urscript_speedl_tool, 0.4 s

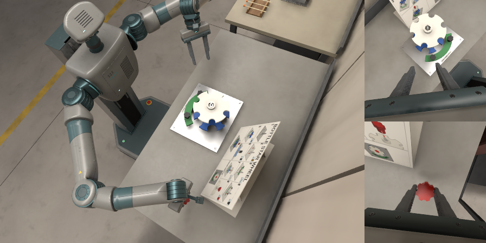R -121 1106 100, 0 100 -1, -46 -1 -89, 50. L -16 925 736, 14 92 -36, -94 1 -35, 62. Base. Camera 1204, -11 91 40, 99 12 0

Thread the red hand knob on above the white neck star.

speedl(in_tool([-0.007, -0.153, -0.045, 0.01, 0.01, -1.01]), a=5) # right
rq_move(175) # right
speedl(in_tool([0.000, -0.001, 0.000, 0.00, 0.00, 0.00]), a=5) # left
rq_move(132) # left
set_base([0.000, 0.000, 0.000])
